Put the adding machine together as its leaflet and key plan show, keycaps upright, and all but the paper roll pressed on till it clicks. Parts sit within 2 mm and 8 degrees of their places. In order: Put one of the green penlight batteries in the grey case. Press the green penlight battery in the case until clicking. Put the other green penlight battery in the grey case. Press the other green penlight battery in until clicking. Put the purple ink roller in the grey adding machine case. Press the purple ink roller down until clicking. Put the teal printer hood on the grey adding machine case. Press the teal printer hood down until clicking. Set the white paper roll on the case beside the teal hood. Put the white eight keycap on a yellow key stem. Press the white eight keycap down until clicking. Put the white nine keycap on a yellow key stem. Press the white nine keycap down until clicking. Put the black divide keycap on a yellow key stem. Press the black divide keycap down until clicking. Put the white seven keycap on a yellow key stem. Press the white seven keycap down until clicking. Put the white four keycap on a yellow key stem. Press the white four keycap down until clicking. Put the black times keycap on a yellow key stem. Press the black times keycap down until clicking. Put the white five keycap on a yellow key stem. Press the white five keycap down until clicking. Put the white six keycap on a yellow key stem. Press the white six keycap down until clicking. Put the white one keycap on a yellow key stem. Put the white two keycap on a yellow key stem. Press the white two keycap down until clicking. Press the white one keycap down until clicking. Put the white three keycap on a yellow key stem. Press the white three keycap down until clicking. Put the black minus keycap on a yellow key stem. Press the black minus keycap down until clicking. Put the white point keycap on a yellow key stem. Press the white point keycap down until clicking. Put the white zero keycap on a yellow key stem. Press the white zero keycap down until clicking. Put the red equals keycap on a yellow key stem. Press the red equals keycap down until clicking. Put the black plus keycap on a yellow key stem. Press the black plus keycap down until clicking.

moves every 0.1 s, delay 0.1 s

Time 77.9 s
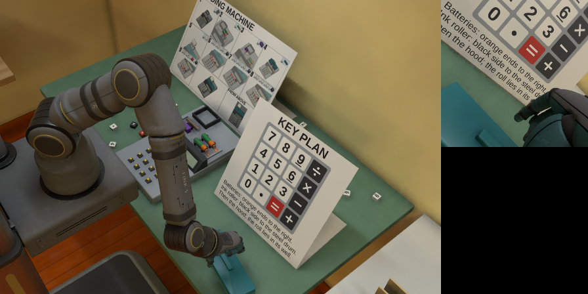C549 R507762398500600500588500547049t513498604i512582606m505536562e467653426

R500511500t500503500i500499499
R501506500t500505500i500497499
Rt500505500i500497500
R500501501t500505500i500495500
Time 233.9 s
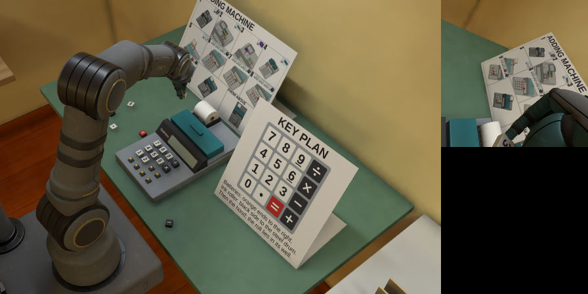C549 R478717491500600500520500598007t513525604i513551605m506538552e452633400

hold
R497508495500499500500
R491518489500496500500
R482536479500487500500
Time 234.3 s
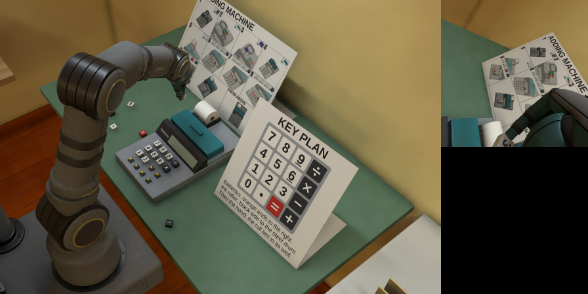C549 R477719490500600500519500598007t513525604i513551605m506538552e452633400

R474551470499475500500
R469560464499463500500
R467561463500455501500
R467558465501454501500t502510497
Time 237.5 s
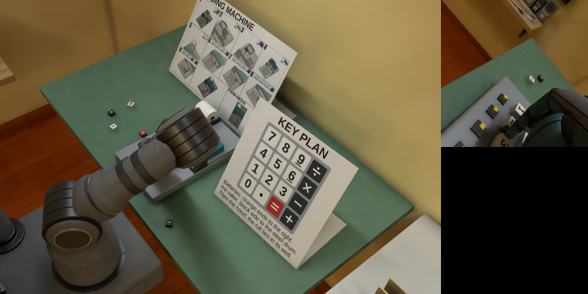C549 R456762468500600503437498578012t513522604i513553605m506538552e489658397

Rt500502500
Rt500502500i499504500
R500499500
R500497500i499504501
R500492500
R500488500499499500500i500504501
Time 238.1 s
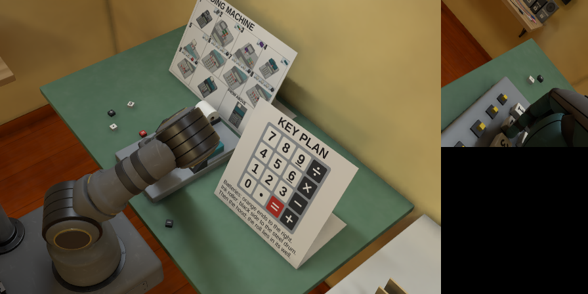C549 R456762468500600503437498578011t514523604i513555605m506538552e489658397

R501489500498499500500
R501492501497500500500t499502501i501496500m499498510
R501497501t499504501i500494500
Rt499504500i500493499
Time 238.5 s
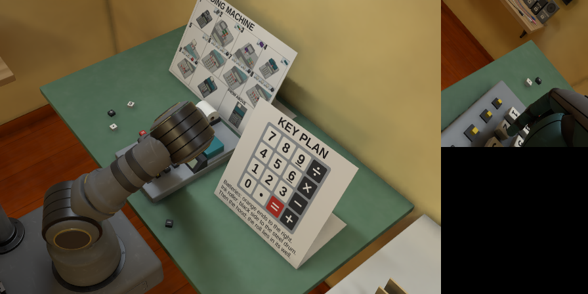C549 R456758468500600500437500577010t513523605i513556606m505536557e487655397

R500502499t500506500i501493500
R500502499t500506500i501494500
R500502500i501495500
R501502500t500505500i501494500
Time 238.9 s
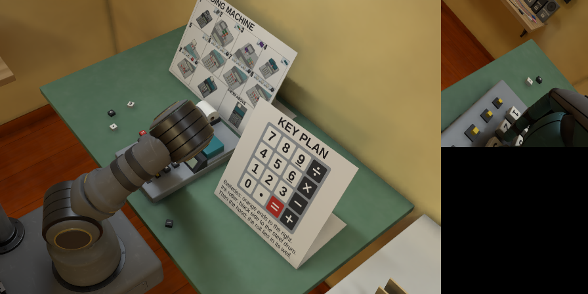C549 R456759468500600500437500577000t513530605i514549606m505536562e486655397

R501504500t500506500i501494500
R501506499t500504499i500496499
R500510500t500506498i500494498m500500499
R500512500t500510496i501490496m501500497
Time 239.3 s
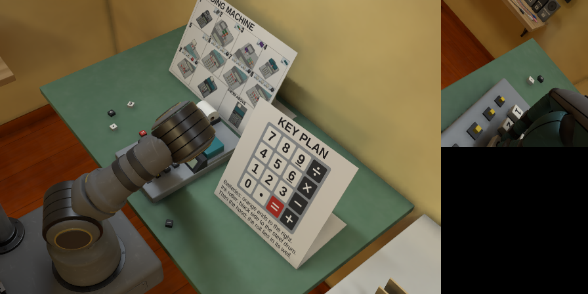C549 R456761468500600500437500577000t513534605i514544606m505536562e487656398

R501512500t501513495i502488495
Rm500500497
Rt501512496i502489496m500500497
hold
hold
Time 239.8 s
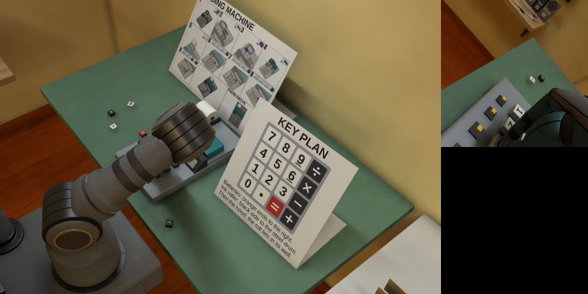C549 R456761468500600500437500577000t513535604i514542605m505536559e487657398

R501501499500499500500m500500498
R502491495500497500500t501505498i501496498m500500499
R508484479500488500500t500493500i499508500m500500503
R515481460500478500500t500485500i498517501m500500505
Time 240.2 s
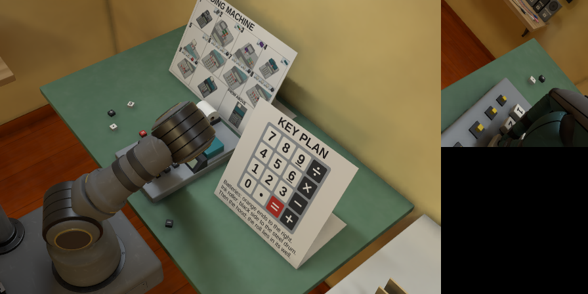C549 R456760468500600500436501577000t512535604i514543605m505536556e487656397

R522489441500467501500t500485500i498515500m500500505
R526500431500460501500m500501503
R527508428500459501500t500495500m500500502
R526512433499463500500i500502500
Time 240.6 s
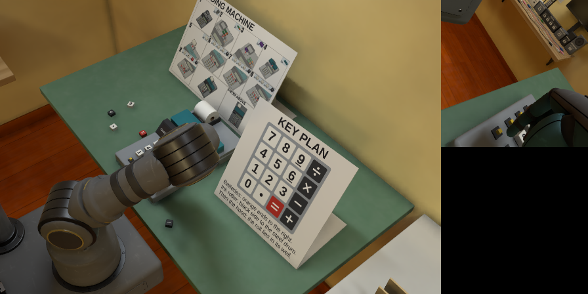C549 R463756450500600500413500550013t513521604i513557605m505536561e490656382

R520512448499474500500
R514509465499485500500
R507506481499493500500
hold
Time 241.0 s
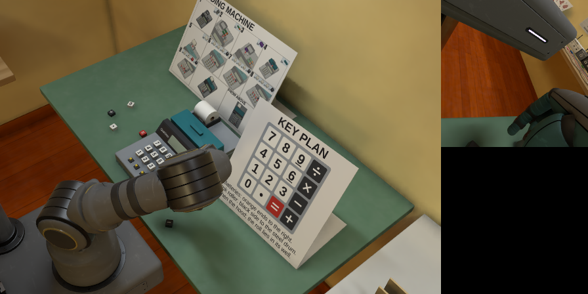C549 R470760430500600501401500517016t513519604i513559605m505536563e491658373

hold
hold
R500511500
R500521500
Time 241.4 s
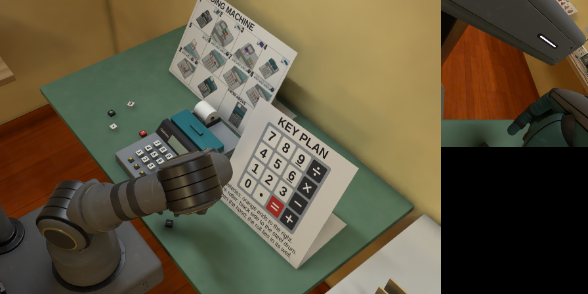C549 R471761428500600500401500514016t513519604i513559605m505536563e491658373

R500526500
R501522500
R500515500
R500509500t500503500i500497500
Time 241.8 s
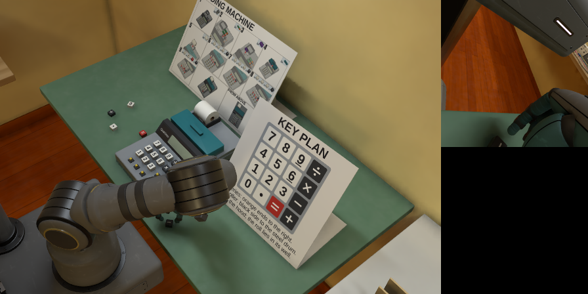C549 R471769428500600500401500514016t513519604i513559605m505536563e494664375

R500505500t500505500i500495500
Rt500505500i500494500
Rt500505500i500494500
Rt500504500i500494500
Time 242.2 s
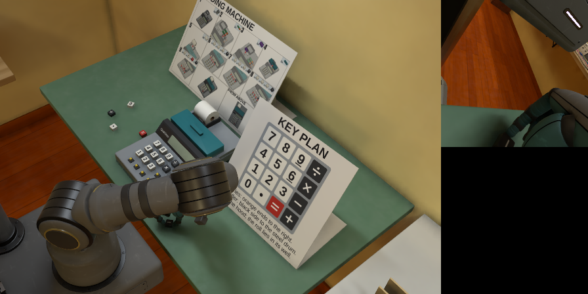C549 R471771428500600500401500514010t513523604i513555606m505536563e495665376

Rt500504500i501494500
Rt500503499i501496498m500500499
Rt500507498i501492497m500500498
Rt501511497i502489496m500500497
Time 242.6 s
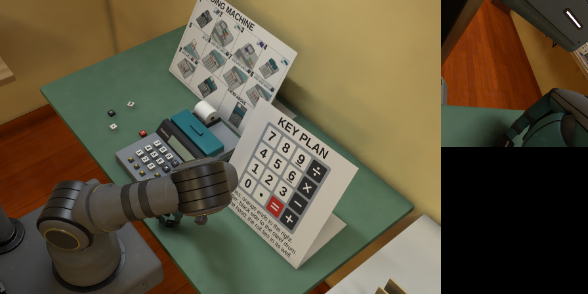C549 R471771428500600500401500514007t513525605i513552606m505536563e495665376

Rt501511497i501490497
Rt502512497i502490497m500500497
R500495501499501500500m500500497
R499488504499503500500
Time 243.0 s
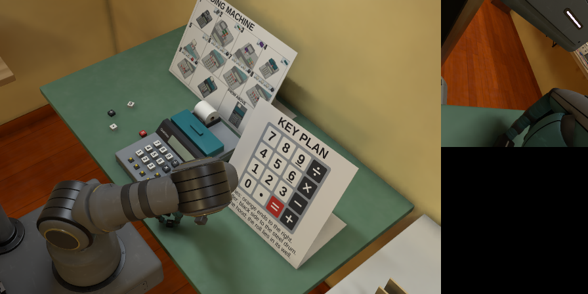C549 R471771428500600500401500514006t513525604i513551605m506536560e495665376

R495477517500511500500
R491469532500521500500t501511497m500500497
R485469549500533500500
R482474559500541500500
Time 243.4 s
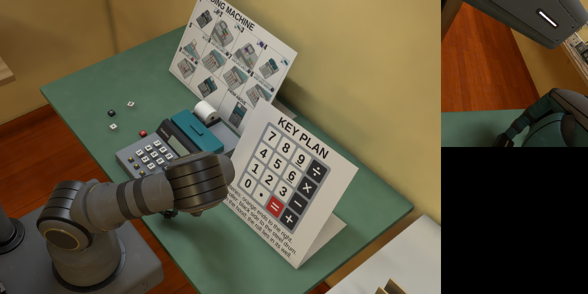C549 R469764433500600499403501526006t513526605i514551605m506536557e493661376

R481484562501543500500m500500498
R484493558501540500500
R488500543501528500500
R493503528501516500500m500501499
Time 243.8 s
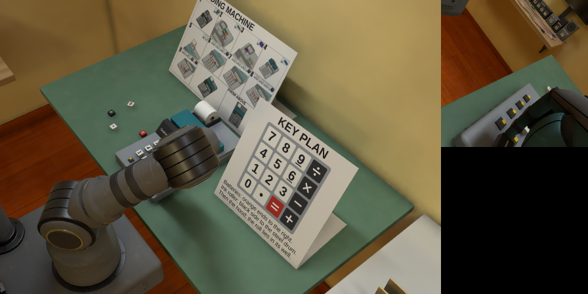C549 R463758454501600499428501569006t513526605i514551605m506537554e489654385

R497503513
R499502505
R500501501501501500500
R500500500
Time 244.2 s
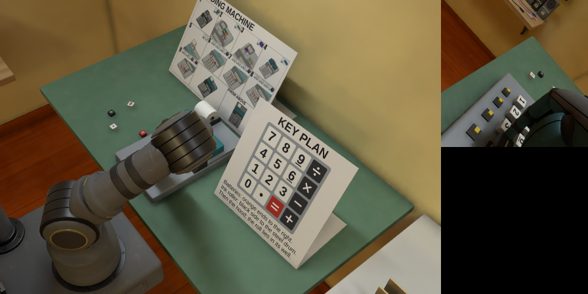C549 R461759462500600499438501579006t513526605i514551605m506538553e488654390

hold
R500500500
R500503500500500501500
R500506501
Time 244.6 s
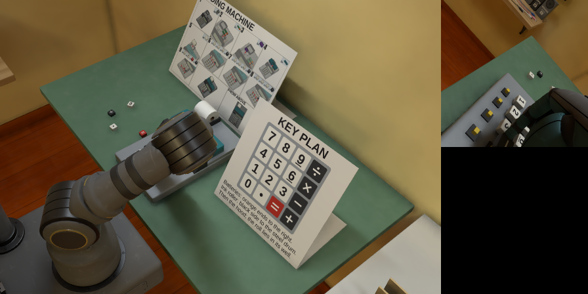C549 R461759462501600500439501579006t513526605i514551605m506538553e488654390

R500508501501501501500
R500507501
R500506500
hold
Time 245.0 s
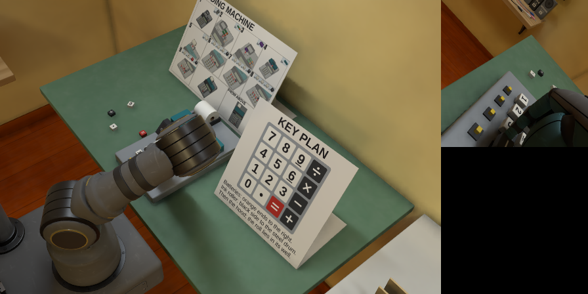C549 R461761462499600500439499579006t513526605i514551605m506538553e490657391

R501502499
hold
hold
hold
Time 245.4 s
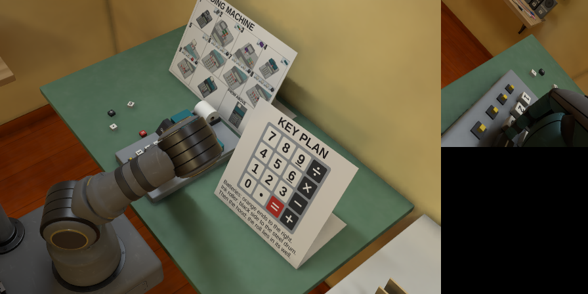C549 R461762462499600500439499580006t513526605i514551605m506538553e490658391

Rt501509498i500492498
Rt500503499i500497499
Rt500499500i500501500
Rt500498500
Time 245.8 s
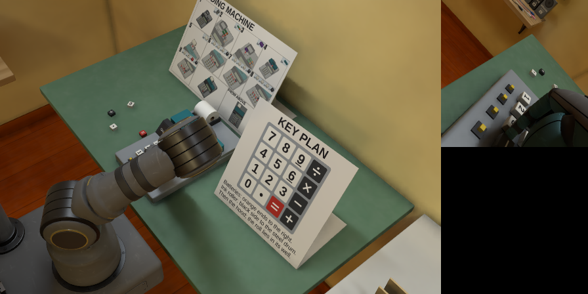C549 R461762462499600500439499580007t513525605i513552606m506538553e490658391

Rt500498500i500502500
Rt500498500i500502500
Rt500497500i500503500
Rt500498500i500503500
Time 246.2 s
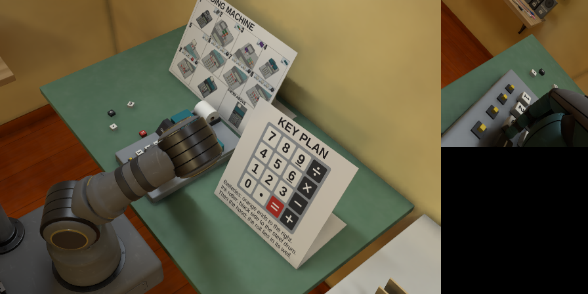C549 R461762462499600500439499580010t513523605i513554606m506538553e490658391

Ri500504500
Ri500504500
R500498500i500505500
R500493501
R500488501
